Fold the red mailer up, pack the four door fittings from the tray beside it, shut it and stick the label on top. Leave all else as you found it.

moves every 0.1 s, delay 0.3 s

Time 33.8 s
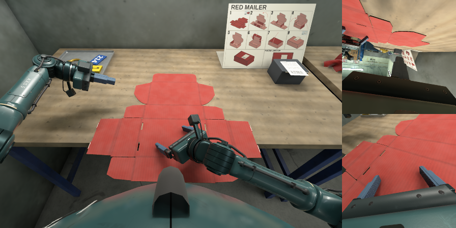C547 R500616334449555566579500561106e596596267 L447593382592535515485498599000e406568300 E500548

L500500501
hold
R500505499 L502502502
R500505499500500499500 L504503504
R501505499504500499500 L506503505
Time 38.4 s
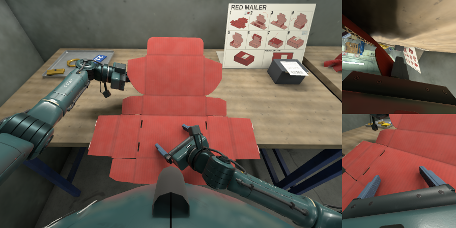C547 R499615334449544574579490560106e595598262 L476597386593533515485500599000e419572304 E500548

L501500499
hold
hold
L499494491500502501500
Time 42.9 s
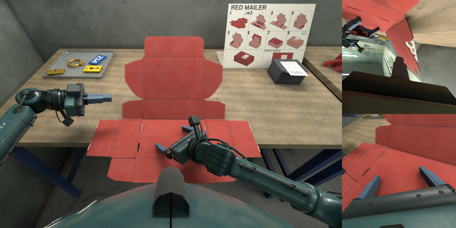C547 R499616334448554567579500561106e596596266 L449592352592521534465500594000e384584256 E500548

L501501500500500499500
hold
R502507500 L500502498
R502499500 L498506486501500498500
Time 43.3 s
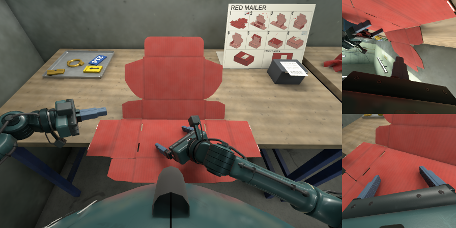C547 R499616334448554567579500561106e596596266 L448593342588521543456499590000e380583246 E500548

R502492500496501498500 L496511472502499497500
R502490503492504497500 L495514465502499496500
R503494504488508496500 L495513464502499496500
R504500505485510495500 L495514465502499496500
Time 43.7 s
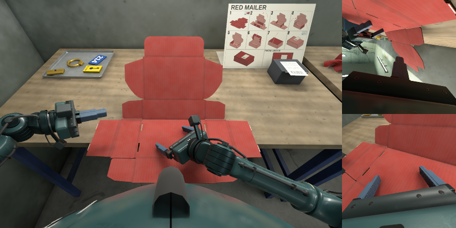C547 R500615334449555566579500561106e595595267 L447594338588519543456500590000e381583239 E500548

R504502505484510494500e482498522 L495514465502499496500
R504502505484510494500e481497522 L495514465502500496500
R504502504485511495500e480497519 L495513465502500496500
R504502503485510495500 L495514465502499496500
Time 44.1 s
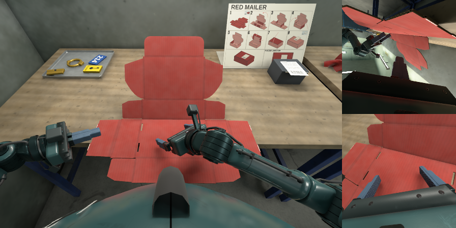C547 R501613336460570560586505551106e589595276 L445600323588512546454499589000e385585222 E500548

R504503503485510494500 L495515465502499496500
R504502504485510494500 L496521470502499496500
R504502504485510495500 L498527476501500497500
R504502503484510495500 L501533487501500498500
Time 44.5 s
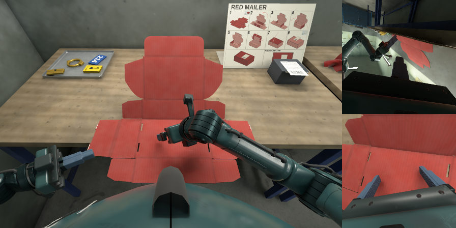C547 R503614337474584547593508536106e581593283 L442606307588506548452499588000e392585207 E500548

R504501503485510495500 L505534496
R504501503485510495500 L516527501
R504501503485510495500e485488516 L528517502
R504501502485510495500e491481520 L535508502
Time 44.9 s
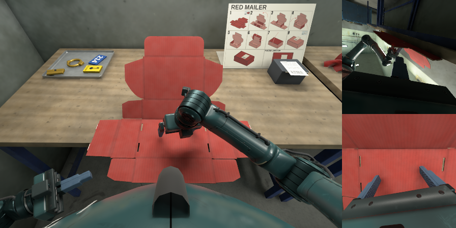C547 R505615339486594532597508521106e574592288 L442616299587502549451500587000e398588203 E500548

R503501502486509495500e495479520 L538502501
R503504502489507496500e497484514 L539501500
R502507501494504498500e499492507 L539500500
R500511500e502497502 L538500501
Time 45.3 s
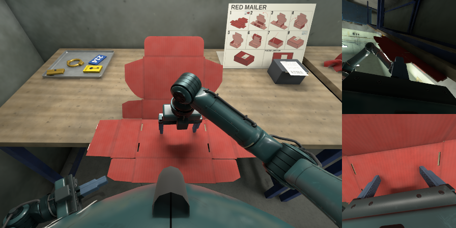C547 R506615340497600508600503503106e567585297 L454624299588501548452499588000e405594204 E500548

R500512500e504498501 L535500501
R500509500500500500500 L522500501
hold
hold
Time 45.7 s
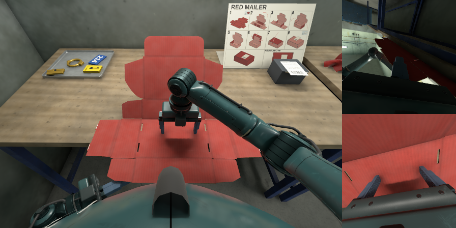C547 R507618340500600501600500498107e568582300 L471624300588501548452499588000e410597205 E500548

L500500500
L500499500
L500491500499500501500
L500482500498500502500
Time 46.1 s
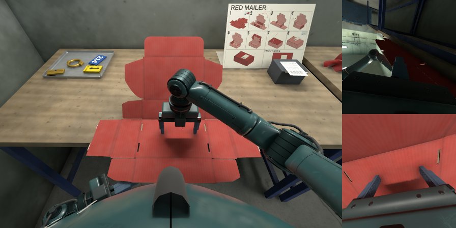C547 R507618341500600501600500498107e568581300 L475624300588501548452499588000e411598205 E500548

L500477501498500503500
L500476503498500504500
L501475506498500503500
L501476509499500503500
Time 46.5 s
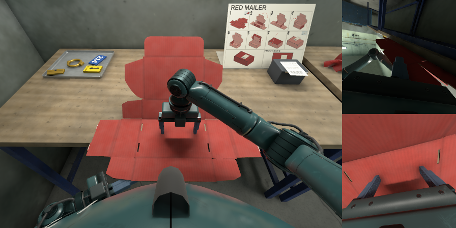C547 R507617340500600501600500498107e568581300 L475618300587505548452500587000e406595204 E500548

L501478514499500503500
L501479518499501503500
L501483521499500502500
L501487523499500502500
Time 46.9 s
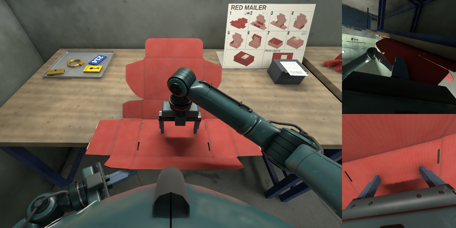C547 R507617341500600500600500498107e568581300 L475609303587512548451500587000e397591209 E500548

L500492525498500503500e484498532
L500496526498499504500
L500501526498499504500
L500505526498499504500
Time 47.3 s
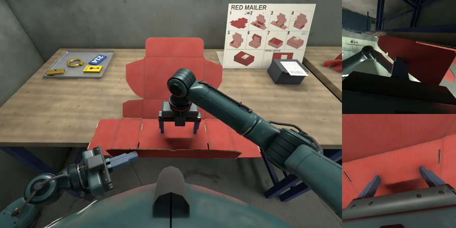C547 R507617341500600501600500497106e568581300 L475604312587518547452500588000e389590222 E500548

L500510526498499504500
L499513523498499504500
L499510515
L499504505
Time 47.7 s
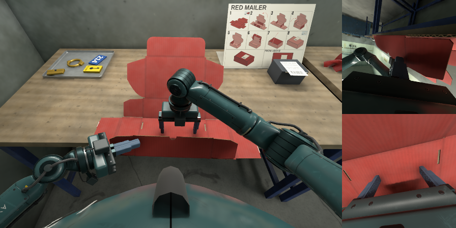C547 R507617341500600501600500497106e568581300 L475605322585524547452500588000e388591234 E500548

L499497491501500499500
L499491478502500496500
L499494470503500495500
L500500467503500495500
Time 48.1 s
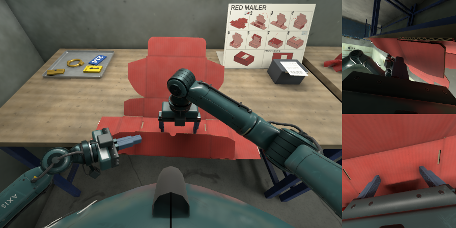C547 R507617341500600501600500497106e568581300 L475606324585525547452500588000e388591235 E500548

L499507469503500494500
L497512471503500495500
L491517474502500496500
L484519479
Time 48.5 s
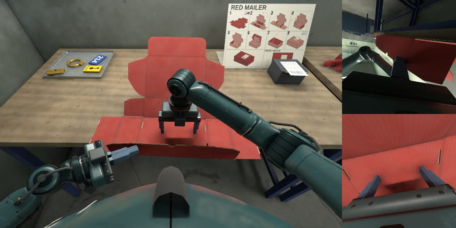C547 R507617341500600501600500497106e568581300 L475605311586516548452500588000e390590220 E500548

L471516488499500501500
L463511496497500504500
L474505500498501504500
L491502501
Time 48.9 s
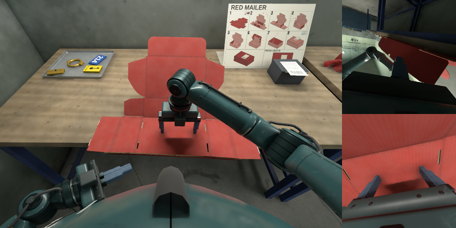C547 R507617341500600501600500497106e567581300 L467611302587513548451500587000e395588207 E500548

hold
hold
L500500501
hold
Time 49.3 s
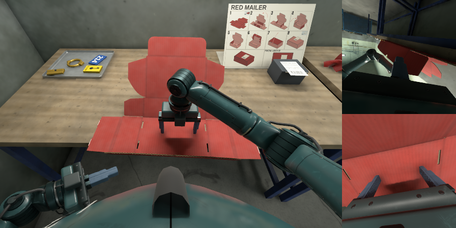C547 R507617341500600501600500497106e568581300 L461613302586517547452499588000e392585206 E500548

L497498506500501500500
L491495517500504500500
L487493525499506501500
L488492528499506502500
L494490528499505502500
L501489529499504503500
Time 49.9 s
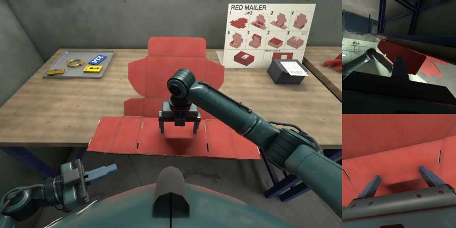C547 R507617341500600501600500497106e568581300 L458611306588517544455499590000e389586214 E500548

L507490528498504504500
L513491527498505504500
L519493523499506504500
L525495517499508505500
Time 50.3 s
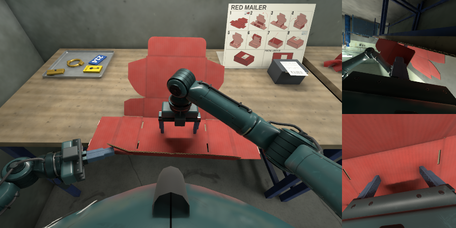C547 R507617341500600501600500497106e568581300 L457607318591521537463499593000e384586230 E500548

L529497510498510506500
L531499503498511506500
L531502495499511506500
L530504487499512506500
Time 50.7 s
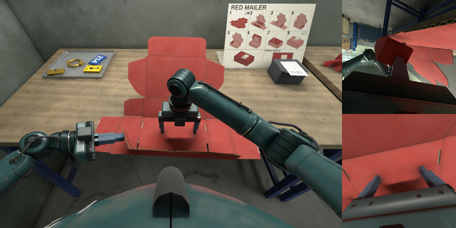C547 R507617341500600501600500497106e568581300 L466604327592528526473499596000e384587246 E500548

L523505487499510505500
L511503493
L494499505500499499500
L476494518500493497500
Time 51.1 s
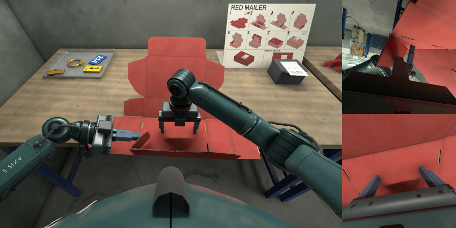C547 R507617341500600501600500497106e568581300 L479605323593537509491499600000e388589256 E500548

L462492523500494500500
L454493519500501507500
L453494519499507511500
L457496525499508511500
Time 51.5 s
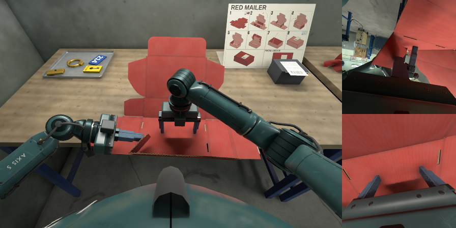C547 R507617341500600501600500497106e568581300 L474604327593536512487500599000e385586255 E500548

L465499533499506510500
L473502541499504509500
L481505547499502508500
L486507549499501506500
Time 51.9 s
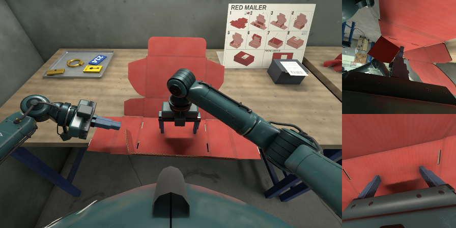C547 R507617341500600501600500497106e568581300 L455602337587549504496499600000e383579266 E500548

L492510550500501505500
L499514550
L508517547
L516519541
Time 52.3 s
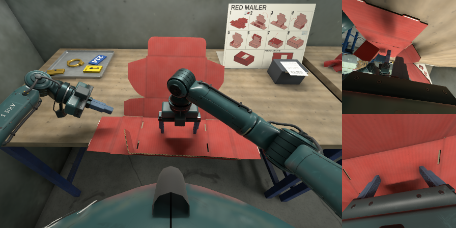C547 R507617341500600501600500497106e568581300 L447604357582557500499500600000e393576285 E500548

L524519528
L531517511
L527514501
L514507499
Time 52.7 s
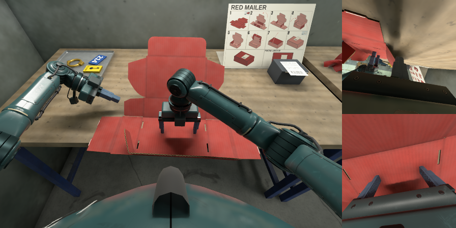C547 R507617341500600501600500497106e567581300 L451610375581558500500500600000e410571301 E500548

hold
hold
hold
L496493490500501500500
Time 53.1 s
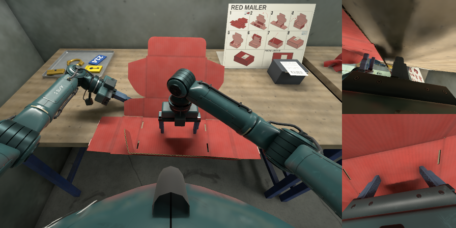C547 R507617341500600501600500497106e568581300 L460615375581559500500499600000e412573301 E500548

L492485478500503499500
L495481471500504498500
L502482471499504497500
L510484472499502497500e485512479
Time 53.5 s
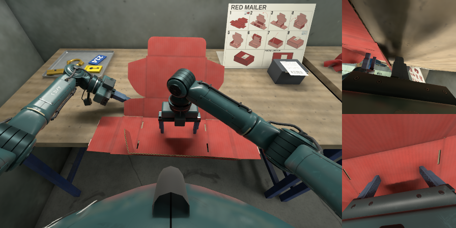C547 R507617341500600501600500497106e568581300 L458611371581559499501499600000e407575297 E500548

L517486474500500497500
L524489479500497496500
L529492485500495496500
L532497492500493496500
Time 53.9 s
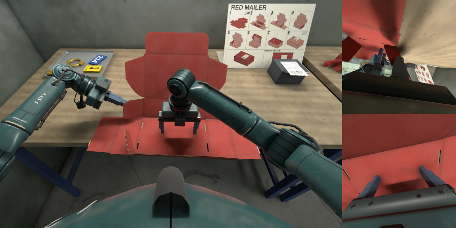C547 R507617341500600501600500497106e568581300 L462604359583555497504499600000e399579288 E500548

L534501498500492496500
L533506506500491495500
L530509512500492495500
L518507509500495497500
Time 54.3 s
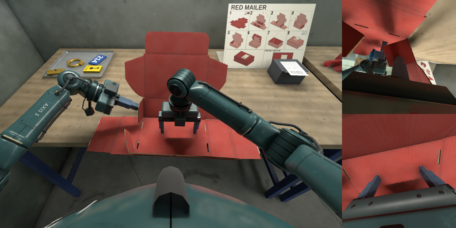C547 R507617341500600501600500497106e568581300 L475602355586551506494499600000e399584283 E500548

L504502502
L485495490500503502500
L470489480500506503500
L461489477
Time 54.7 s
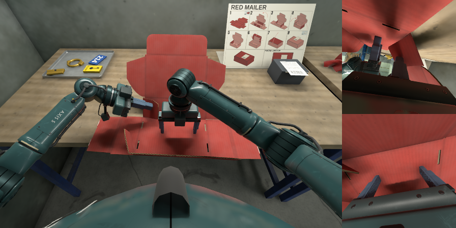C547 R507617341500600501600500497106e568581300 L483604357587547513486499599000e403587283 E500548

L459493477499499499500
L460496478500496498500
L462497478500495497500
L469502475502494494500
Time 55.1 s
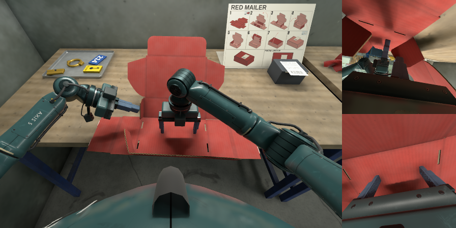C547 R507617341500600501600500497106e568581300 L468600348587548510489499599000e392584274 E500548

L478507473503491490500
L482510471504490488500e491505445
L483509471504490488500e498507444
L483510471504490488500e504508445
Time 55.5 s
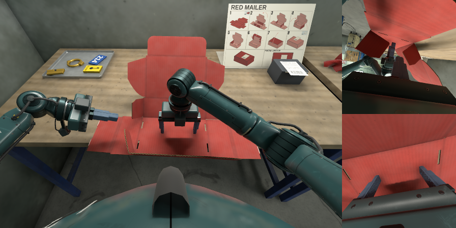C547 R507617341500600501600500497106e568581300 L454600338589540520479498598000e381582256 E500548

L482510471504490487500e510509446
L481510471504490487500
L481512471504489488500
L483521474504490489500
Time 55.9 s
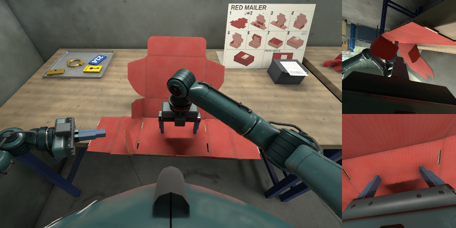C547 R507617341500600501600500497106e568581300 L446604325590522537463497593000e382585232 E500548

L485530480503492491500
L490540491502496494500
L496542499
L500528502500500499500
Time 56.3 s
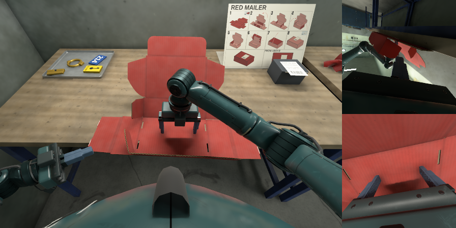C547 R507617341500600501600500497106e568581300 L438612314586505551449499586000e393590214 E500548

L501511502
hold
hold
L500500500
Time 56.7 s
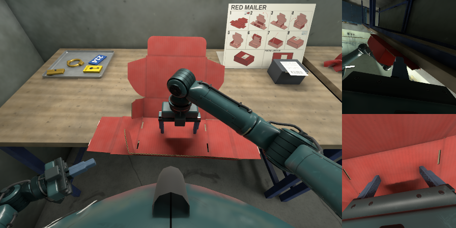C547 R507617341500600501600500497106e568581300 L437624314585502552448500585000e398595216 E500548

hold
hold
L500500500
hold
L500500500
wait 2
L502499514
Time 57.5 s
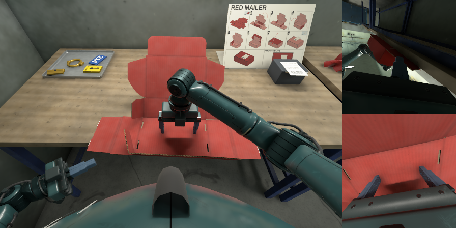C547 R507617341500600501600500497106e568581300 L437624314585503552448500585000e398595216 E500548

L503497525
L503487523499501501500
L503478512498502503500
L504471505498504503500
L505468501498505503500
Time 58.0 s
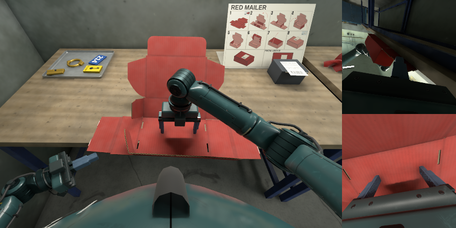C547 R507617341500600501600500497106e568581300 L438621321586503551449500586000e397596222 E500548

L508468500498505504500
L512469499498505504500
L516470499498505503500
L519472499499505503500
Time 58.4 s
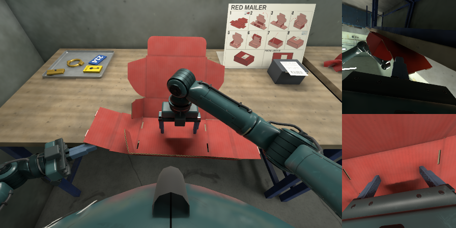C547 R507617341500600501600500497106e568581300 L440608322589510545455500589000e389590224 E500548

L522475499499505504500
L525478499498505504500
L528481499498505503500
L530484499499505503500
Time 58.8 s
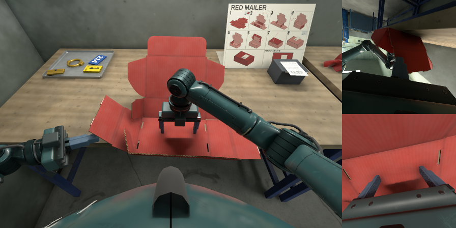C547 R507617341500600501600500497106e568581300 L448596321591516538461499592000e382584227 E500548

L531488499499505504500
L530492499499504504500
L519496500499503502500
L504499500500501500500
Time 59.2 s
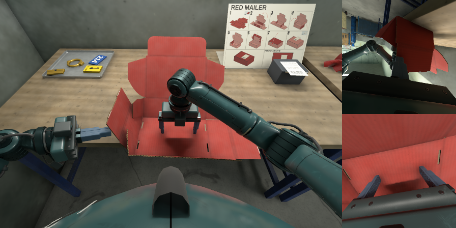C547 R507617341500600501600500497106e568581300 L461589321593522531469499595000e378580236 E500548

L484504502500498498500
L469510502501495496500
L464516501502494495500
L465519497502494495500
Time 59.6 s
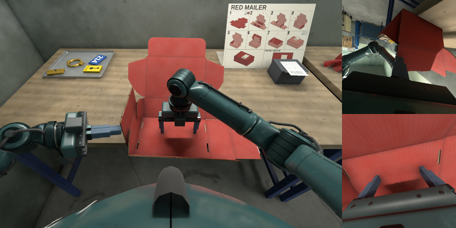C547 R507617341500600501600500497106e568581300 L463589320593523529470499595000e378580238 E500548

L470518484501495496500
L476514472501496497500
L486508478501497498500
hold
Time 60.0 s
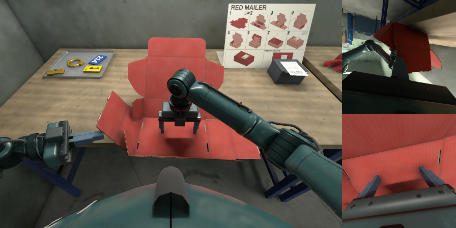C547 R507617341500600501600500497106e568581300 L448595318591516538462500592000e382582224 E500548

hold
L500501500
R502505498499499500460 L499498500500501501540
R505486498499499500460e510487507 L495483502501501506540
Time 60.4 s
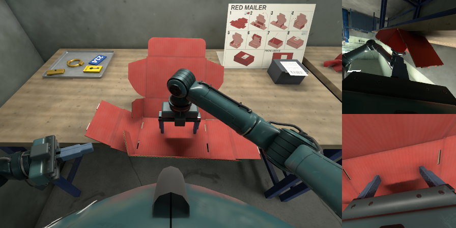C547 R507617341500600501600500497106e568581300 L445597312590514540459499591000e384582217 E500548

R509465498500500501460e520470515 L493467505503501511540
R513453496500505504460e529463515 L499463510503502515540
R516459491498509507460e531473506 L509469514501503516540
R516474490497511508460e527489497 L518480518500502514540
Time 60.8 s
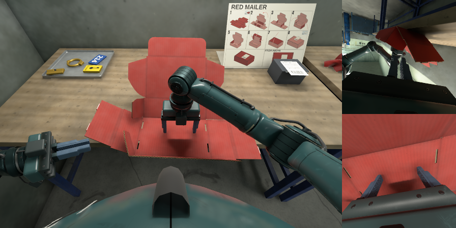C547 R509611340500600501600500497085e572575303 L443590313589520540461494592017e379576218 E500548

R514487490497511508460 L524489518500501511540
R511495491497510507460 L524495517499501509540
R509497493498508506460 L519497514499501508500
R507499495499507505460 L514499512499500506500e498491526
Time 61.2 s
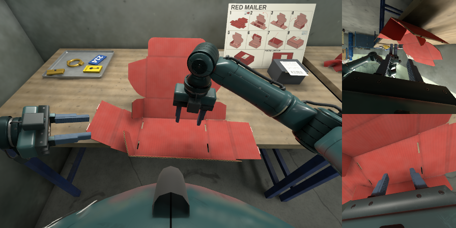C547 R515598336489599499598510482049e583569303 L449581320585538537466486593053e368560233 E500548

R506499495499506504500 L512499510500500505500e505516519
R506500495499506504500 L513499510500500505500e509526520
R507500495499506504500 L515499511499501506500e511527524
R510499492498510507500 L521499514499503509500e518531537
